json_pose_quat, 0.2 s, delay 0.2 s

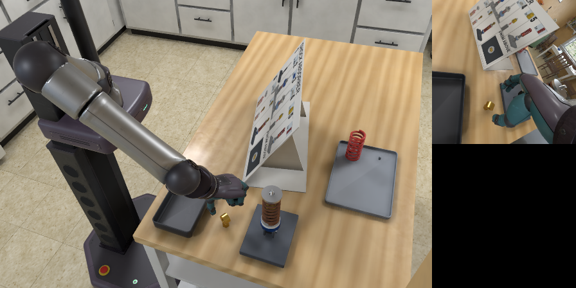R 513 -143 103, -2 -1 -100, 56 83 -2, 64, tips 15 7 125, 24 86 125, 7 86 126, -10 40 64, -22 40 58. Base. Camera 761 -677 930, -30 63 -71, 93 36 -7
{"arm": {"position": [0.513, -0.143, 0.103], "rotation": [0.007, -0.293, -0.956, 0.006], "gripper": 0.064, "thumb": [0.015, 0.007, 0.125], "index": [0.024, 0.086, 0.125], "middle": [0.007, 0.086, 0.126], "ring": [-0.010, 0.040, 0.064], "little": [-0.022, 0.040, 0.058]}, "base": [0.000, 0.000, 0.000]}

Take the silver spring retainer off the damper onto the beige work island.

{"arm": {"position": [0.544, -0.142, 0.209], "rotation": [0.006, -0.293, -0.956, 0.003], "thumb": [0.015, 0.008, 0.125], "ring": [-0.010, 0.040, 0.065], "little": [-0.022, 0.039, 0.059]}}
